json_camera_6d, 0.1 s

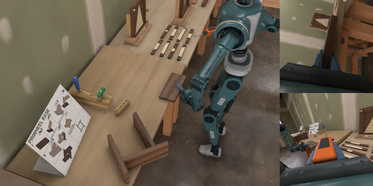R 531 -457 2224, -91 31 -27, -41 -64 65, 42. L 259 -37 2046, -54 -59 60, 3 70 71, 22. Base. Camera 2240, -2 -71 -71
{"right": {"position": [0.531, -0.457, 2.224], "rotation": [-0.029, -0.703, -0.711, -0.413, -0.639, 0.648], "gripper": 0.042}, "left": {"position": [0.259, -0.037, 2.046], "rotation": [0.842, -0.399, 0.364, 0.026, 0.704, 0.710], "gripper": 0.022}, "base": [0.000, 0.000, 0.000]}

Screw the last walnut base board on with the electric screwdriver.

{"right": {"position": [0.531, -0.457, 2.223], "rotation": [-0.027, -0.703, -0.711, -0.413, -0.639, 0.648], "gripper": 0.032}, "left": {"position": [0.261, -0.051, 2.032], "rotation": [0.839, -0.411, 0.356, 0.040, 0.699, 0.714], "gripper": 0.000}, "base": [0.000, 0.000, 0.000]}
